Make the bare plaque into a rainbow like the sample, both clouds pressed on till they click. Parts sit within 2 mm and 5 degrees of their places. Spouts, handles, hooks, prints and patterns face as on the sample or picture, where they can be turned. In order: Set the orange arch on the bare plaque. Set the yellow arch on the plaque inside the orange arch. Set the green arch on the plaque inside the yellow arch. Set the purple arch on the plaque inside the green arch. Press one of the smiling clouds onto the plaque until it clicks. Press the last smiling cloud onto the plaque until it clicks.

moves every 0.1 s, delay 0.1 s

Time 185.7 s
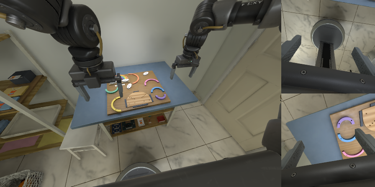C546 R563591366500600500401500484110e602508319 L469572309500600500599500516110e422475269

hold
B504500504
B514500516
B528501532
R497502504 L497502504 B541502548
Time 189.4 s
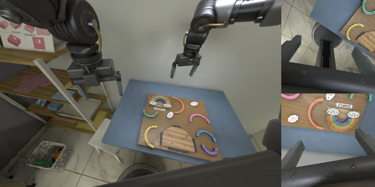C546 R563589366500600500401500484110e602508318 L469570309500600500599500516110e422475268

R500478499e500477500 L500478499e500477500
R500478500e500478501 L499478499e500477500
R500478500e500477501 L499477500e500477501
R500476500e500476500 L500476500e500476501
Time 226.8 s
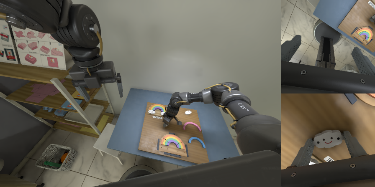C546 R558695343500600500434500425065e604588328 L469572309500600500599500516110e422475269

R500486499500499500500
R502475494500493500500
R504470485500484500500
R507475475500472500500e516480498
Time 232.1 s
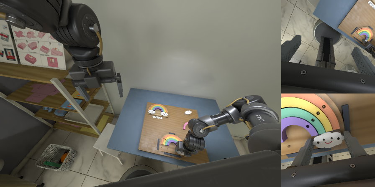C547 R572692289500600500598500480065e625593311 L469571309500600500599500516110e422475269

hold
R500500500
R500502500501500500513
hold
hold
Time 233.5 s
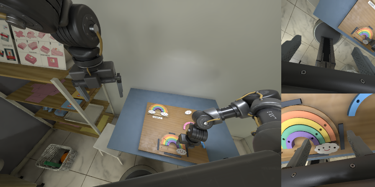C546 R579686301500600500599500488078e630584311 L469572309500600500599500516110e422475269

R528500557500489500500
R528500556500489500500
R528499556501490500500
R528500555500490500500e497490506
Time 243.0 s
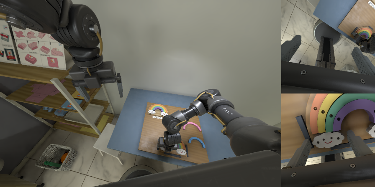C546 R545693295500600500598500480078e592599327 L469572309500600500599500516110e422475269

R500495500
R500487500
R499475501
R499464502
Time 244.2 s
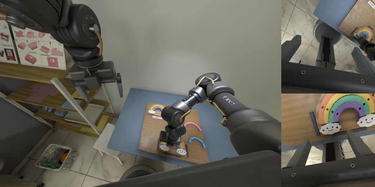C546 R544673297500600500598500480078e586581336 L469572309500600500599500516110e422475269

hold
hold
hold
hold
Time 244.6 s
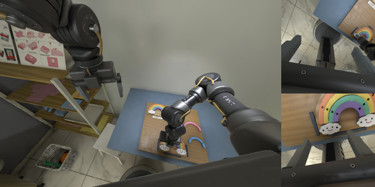C546 R544673297500600500598500480078e585581336 L469572309500600500599500516110e422475269

hold
hold
hold
hold
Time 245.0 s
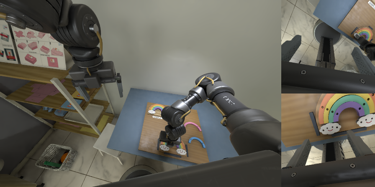C546 R544673297500600500598500480078e585581336 L469572309500600500599500516110e422475269

done
